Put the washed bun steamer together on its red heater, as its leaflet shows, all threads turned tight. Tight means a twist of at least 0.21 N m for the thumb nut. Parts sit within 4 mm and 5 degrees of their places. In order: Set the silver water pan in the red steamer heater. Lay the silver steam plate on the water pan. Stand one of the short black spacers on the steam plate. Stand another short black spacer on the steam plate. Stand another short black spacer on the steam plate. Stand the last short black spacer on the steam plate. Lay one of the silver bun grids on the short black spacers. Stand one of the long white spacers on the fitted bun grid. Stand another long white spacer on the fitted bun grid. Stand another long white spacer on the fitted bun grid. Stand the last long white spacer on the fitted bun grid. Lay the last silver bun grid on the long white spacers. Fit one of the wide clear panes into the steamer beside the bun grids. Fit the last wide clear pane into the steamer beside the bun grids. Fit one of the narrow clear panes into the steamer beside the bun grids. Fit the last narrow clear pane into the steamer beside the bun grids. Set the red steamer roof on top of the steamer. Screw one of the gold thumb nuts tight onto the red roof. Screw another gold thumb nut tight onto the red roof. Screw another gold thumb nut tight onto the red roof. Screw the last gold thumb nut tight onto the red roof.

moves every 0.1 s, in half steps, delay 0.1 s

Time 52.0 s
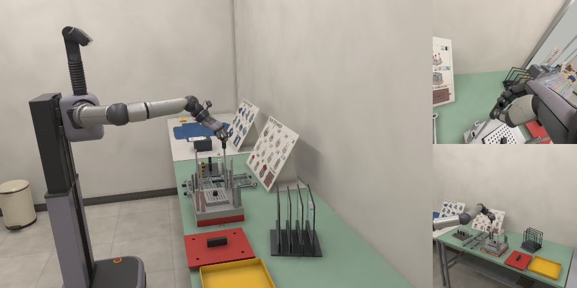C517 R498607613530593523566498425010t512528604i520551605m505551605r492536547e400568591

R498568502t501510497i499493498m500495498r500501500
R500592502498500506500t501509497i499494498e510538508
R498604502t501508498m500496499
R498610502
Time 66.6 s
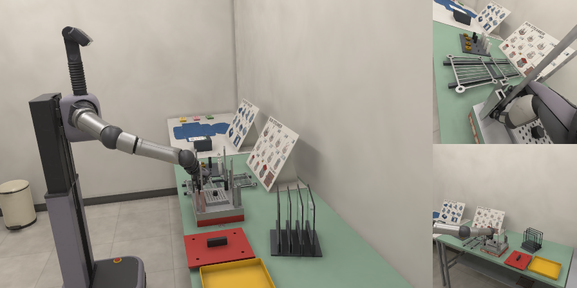C517 R469654608480595524578500563014t511525604i520550605m506553605r492536546e391589583

R498396502t500489500i501515500m500513500r500499504
R498362502t501491500i500515500m500511500r500497505
R498344502500502500500i500510500m500507500r500498506e476448476
R496336504500504500500i499503500m499502500r500499505e480452480
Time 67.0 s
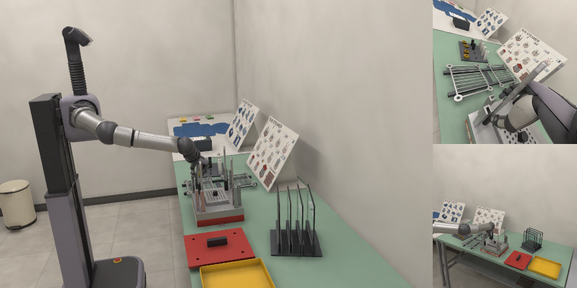C517 R469636608480595524578500563036t512516604i521565605m506564605r492534551e388581579

R498338518502508500500r500500504e484458486
R501352538502514502500
R503406580504520502500t500499501
R508468616504526502500
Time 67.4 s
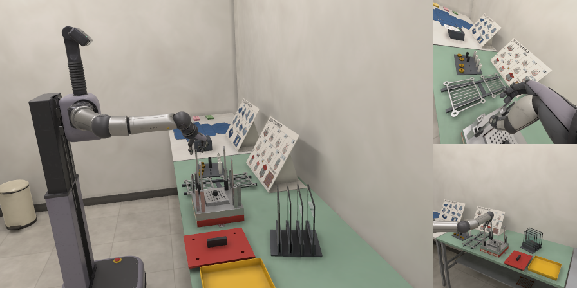C517 R469612613482595527582500558037t512515604i520565605m505564605r492534555e386575577

R510520642504530502500
R513548652506532500500
R511560654506532500500e536508529
R511564654506530500500e547512539
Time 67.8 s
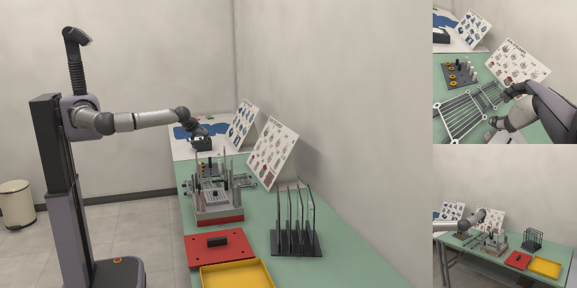C517 R472618636486594531590499543038t512514605i520565605m505564605r492534555e390574580

R509566654506530500500e555510551
R509566656506530500500e563508565
R509566656506532500500e567508575
R511566656506532500500
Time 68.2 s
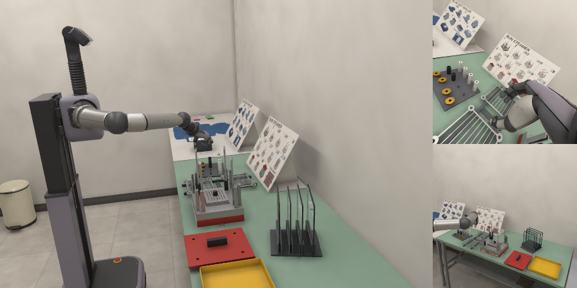C517 R474628660491593536596499528038t512514605i520565605m505564605r492534555e399576590

R511566654506532500500
R511566654508532500500e560536611
R511566654506532500500e552548621
R511566656506532500500
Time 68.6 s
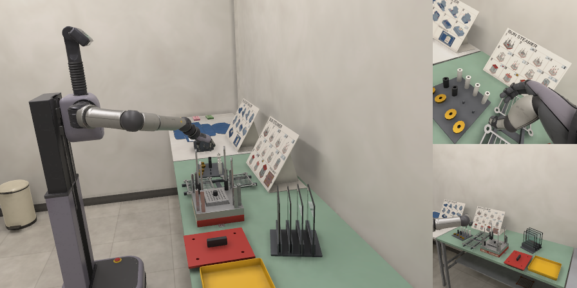C517 R476639685496592539599499511038t512514605i520565605m505564605r492534555e409580607

R511566656506532500500
R511566652506532500500
R508566636506528500500
R506568614504524500500
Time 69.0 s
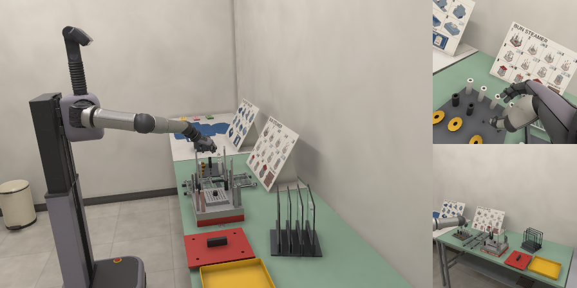C517 R478650709502591542600500495038t512514605i520565605m505564605r492534555e414589631

R503568576502518500500
R501562542
R500544516
hold
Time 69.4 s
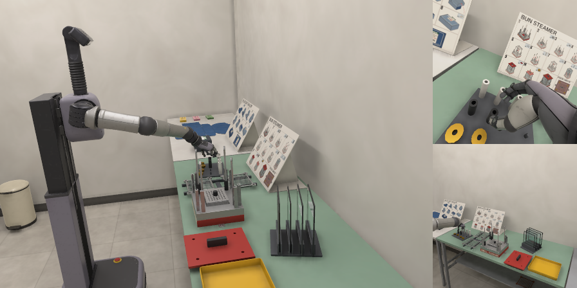C517 R479660719505590543599500487038t512514605i520565605m505564605r492534555e411595645

hold
hold
hold
R498522500502500498500t500505500i500496500m500496500
R498542500t500512500i500489500m500488500e486532512
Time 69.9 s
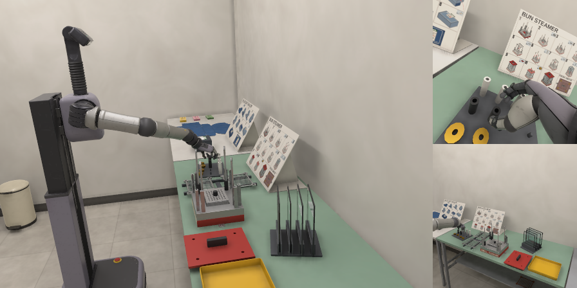C517 R479662719506590543599500487038t512514605i520565605m505564605r492534555e411596646

R498544500t500513500i500489500
Rt500512500i500489500m500488500
Rt501502499i499500500m500499499
Rt501507497i499497499m500497498r500500499
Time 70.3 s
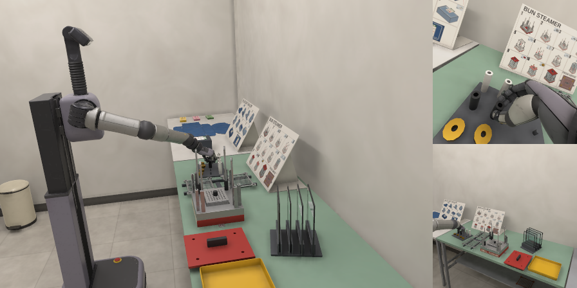C517 R479668718506590544599500487013t512526605i520553605m505552606r492534555e409600647

Rt501513495i499495498m500495497r500500497
Rt501516495i499492498m500492498
Rm500492498
R498494502r500500498
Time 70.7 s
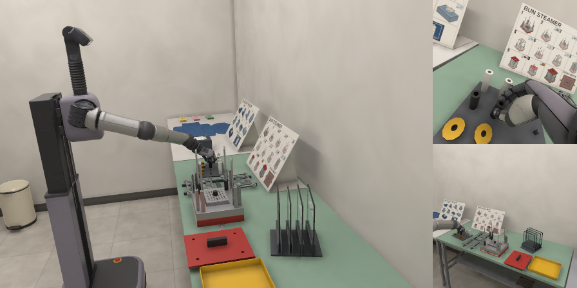C517 R479668718506590544599499487011t513529603i520553605m505552604r492534553e409600647

R498470502r500500498
R498438500r500500498
R494398494500494500500m499493497r500500498
R484372482500486500500
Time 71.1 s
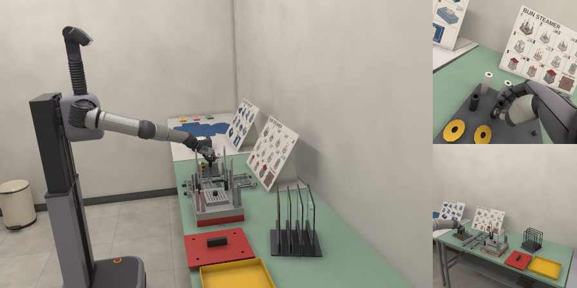C517 R479663719506590544599499487010t513529604i520553605m505552605r492534550e411596644

R465362461498468500500r500501498e522420390
R447366439498452500500e510422364
R433372425498440498500
R429378421498436498500
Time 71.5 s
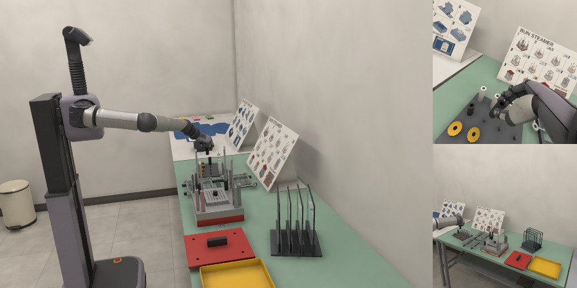C517 R474642712499590543600499504010t513529604i519553605m504551605r492535548e414583625

R437396433498442498500t501512496r500501499
R449418449498454500500
R468448471498470500500
R482472486500484500500
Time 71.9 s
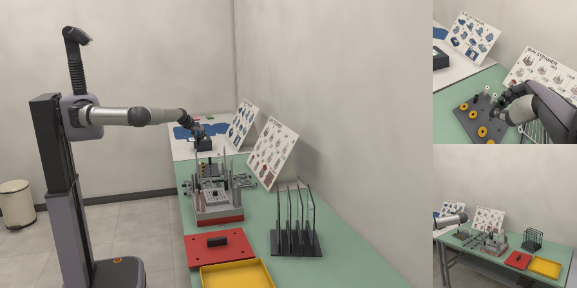C517 R464626701488591540594498533010t512529604i519553605m504551605r492536547e411574610

Rt500511497i499492498
Rt500508497i499494498
hold
Rt501510497m501494498
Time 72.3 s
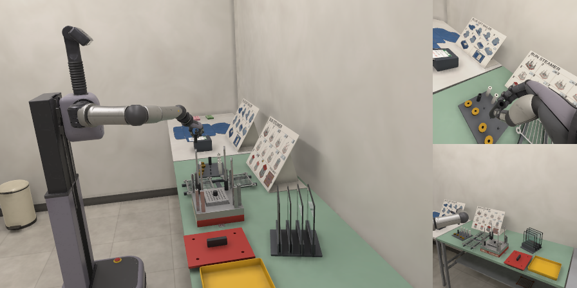C517 R463624700486591540593498537011t512528604i519552605m504551605r492536547e410574609

Rm501495498
B501496502
B502488505
B503479509
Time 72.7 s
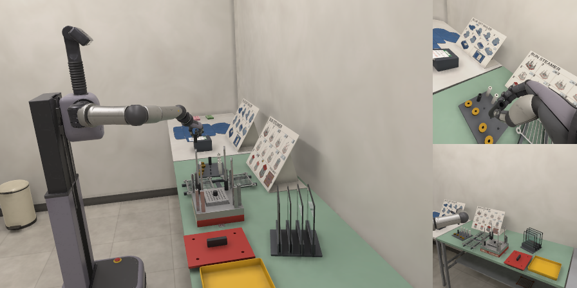C517 R463624700486591539593498538011t512528604i519552605m506551605r492536547e412574608

B503471512
B504464515
B506457518
B507450521
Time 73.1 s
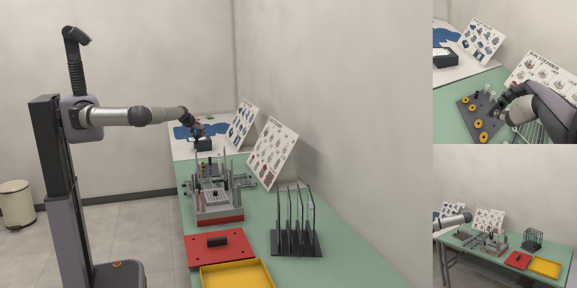C517 R465624694484591539591498541011t512528604i519552605m506551605r492536547e416574601

B508444524
B509440526
B510436527
B510433528
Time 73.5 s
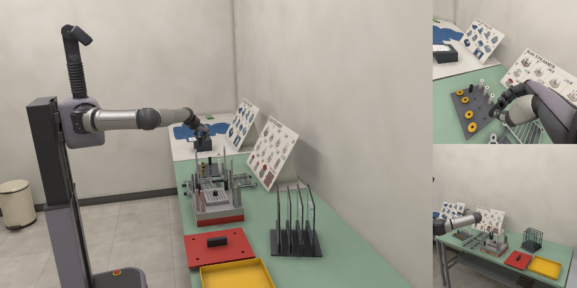C517 R471624681482591538588498547011t512528604i519552605m506551605r492536547e428574585

B510431529
B510430530
B510430530
Rt503511497 B510431530
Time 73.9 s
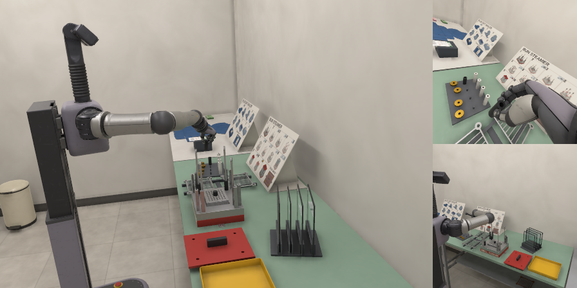C517 R480624664478591536583498555011t512528604i519552605m506551605r492536547e450574562

B510433528
B509436527
B509440526
B508445524
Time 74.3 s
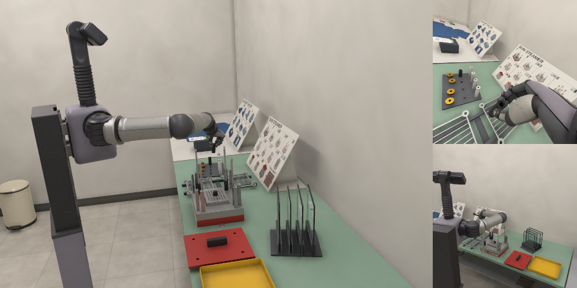C517 R490624650475591534578498562011t513528604i519552605m506551605r492536547e467574546

B507450521
B506457518
Rt500510497i500495499 B505464515
B504472512
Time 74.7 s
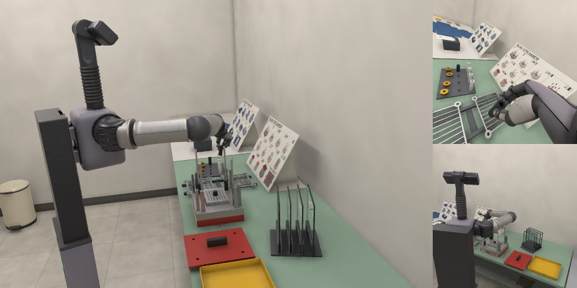C517 R497624641473591533574498567011t513528604i519552605m506551605r492536547e480574537

B502480509
B501488505
hold
hold
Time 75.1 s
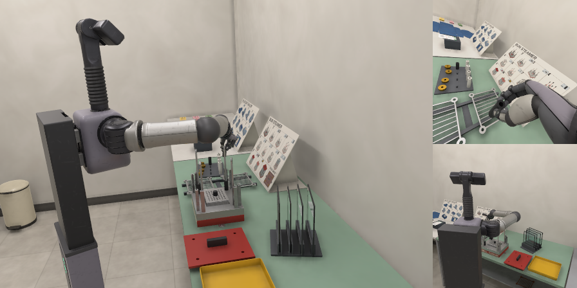C517 R500624637472591532573498569011t512528604i520552605m506551605r492536547e484574534

hold
hold
hold
hold
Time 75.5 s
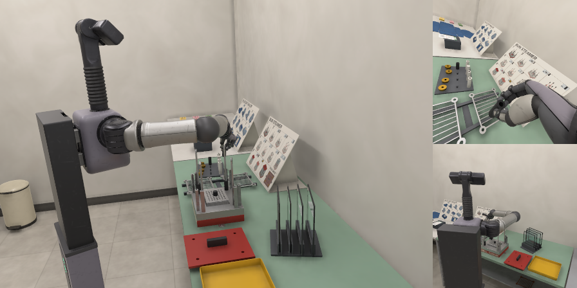C517 R500624638472591532573498568011t512528604i520552605m506551605r492536547e484574533

hold
hold
hold
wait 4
R490484480500486498500
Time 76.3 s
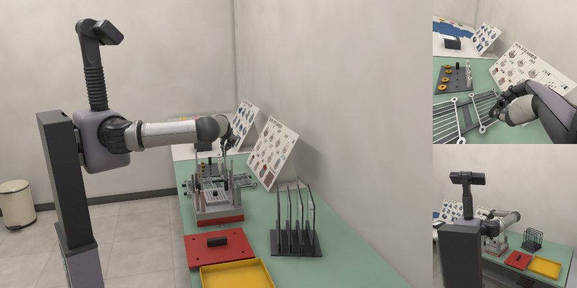C517 R500624637472591532573498568011t512528604i520552605m506551605r492536547e484574533

R481470458500470498500
R473450428500450496500
R464436407498436496500e491498414
R456426393498424494500t502511497i499494498m499494498e487502412
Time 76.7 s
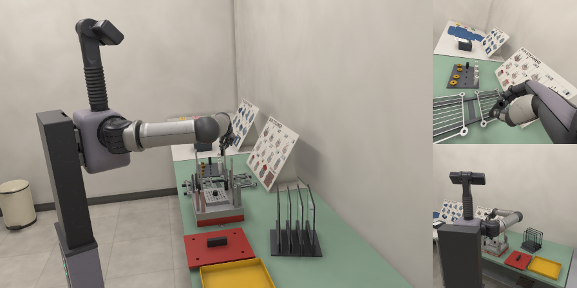C517 R497618628468591525557498582011t512528604i520552605m506551605r492536547e484572524

R452422385498418494500t502512496i498493497m499493497e483504414
R450426383500416496500t503514495e483504428
R450430381500414496500t502515495i498492498m500492497e481504434
R450438381502414496500i499492498
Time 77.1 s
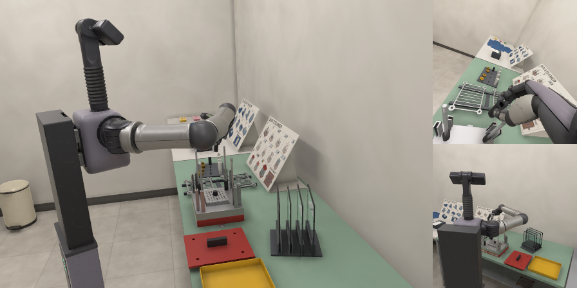C517 R490608612464593511522497598010t513528604i520552605m505551605r492536547e482573514

R450446379502414496500i499492497
R450454377502414496500
R448460377502416496500
R448466379502416494500
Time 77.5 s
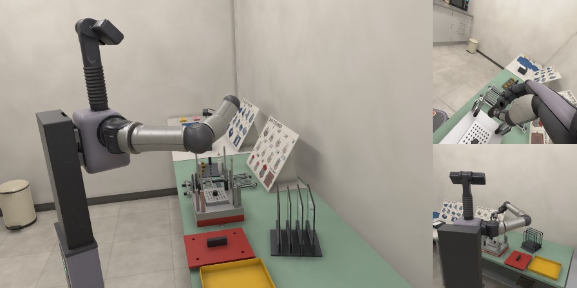C517 R482599589466594493471496595010t513528604i520551605m505551605r492536547e478573504

R452472385502420496500
R462490409500436496500
R475510436498456498500
R485516466
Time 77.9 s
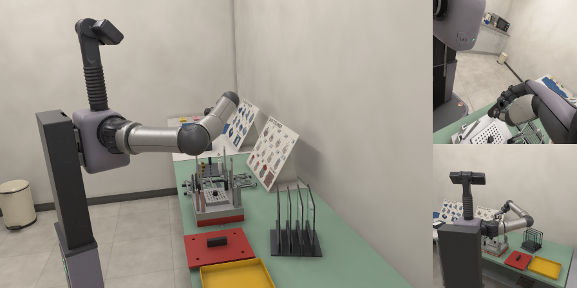C517 R476597573473595483438496578010t513528604i520551605m505551605r492536547e475572498

Rt501512496i499494498m499494497
R496504496500496500500t501509497i499495498m500495497
R496500500500498500500
hold
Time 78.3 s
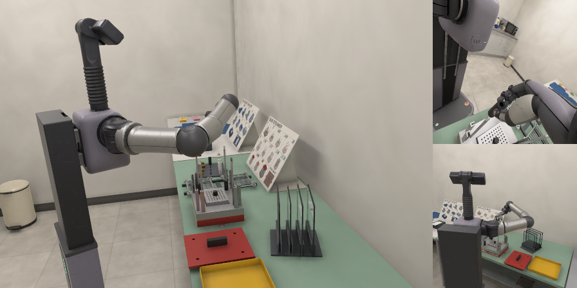C517 R475599571474595482434497575011t513528604i520551604m505551605r492536547e475572498

Rt501510497i499495499
hold
hold
hold
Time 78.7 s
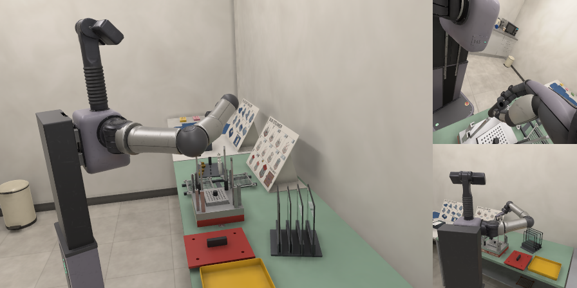C517 R475599571474595481434497575011t513528604i520551605m506551605r492536547e475572498

R498500502
hold
R498500504
hold
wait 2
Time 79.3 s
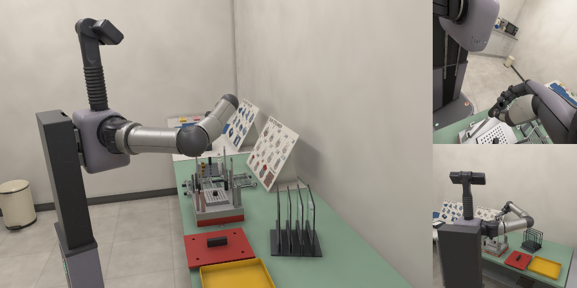C517 R475599571474595481434497575011t513528604i520551605m506551605r492536547e475572498

hold
R498506500502500498500
R498512500502500496500
R500518500502500496500
R500518500502500496500
R500518500502500496500
